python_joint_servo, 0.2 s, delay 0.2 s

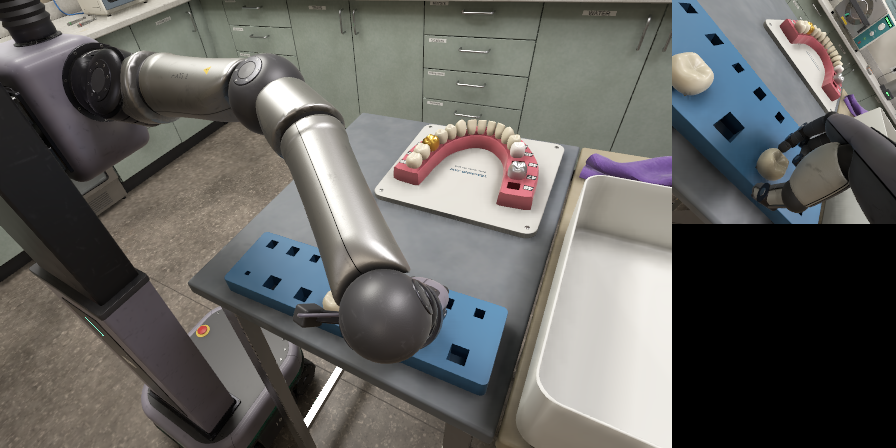R joints 143 80 -115 52 93 -101 -136, 1 -654 45, 0 0 -100, 100 5 0, 27, tips 13 12 104, 12 66 105, 5 37 62, -9 34 55. Torso joints 775. Base. Camera -246 -760 477, 58 46 -67, 52 -84 -13
arm.servo_j([2.489, 1.403, -2.013, 0.915, 1.621, -1.759, -2.365])
arm.gripper.move(0.027)
arm.move_thumb(0.013, 0.012, 0.104)
arm.move_index(0.012, 0.066, 0.105)
arm.move_middle(0.005, 0.037, 0.062)
arm.move_ring(-0.009, 0.034, 0.055)
torso.move(0.775)
base.move(0.000, 0.000, 0.000)

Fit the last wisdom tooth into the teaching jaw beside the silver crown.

arm.servo_j([2.489, 1.401, -2.005, 0.916, 1.615, -1.752, -2.363])
arm.move_index(0.012, 0.065, 0.105)
